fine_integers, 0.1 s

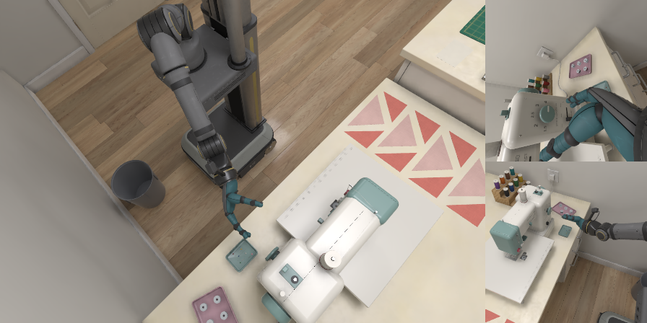R 332 626 208, -15 99 8, 72 17 -67, 81, tips 13 -10 103, 18 89 104, 3 90 105. Camera 406 763 901, -22 -35 -91, -71 69 -10
33239,62574,20753,-13333,-7116,-5509,8060,1267,-1034,10330,1780,8901,10427,341,8966,10527

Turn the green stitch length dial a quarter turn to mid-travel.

35942,64673,19376,-12193,-5752,-5825,8060,1258,-1031,10331,1784,8896,10429,337,8960,10529
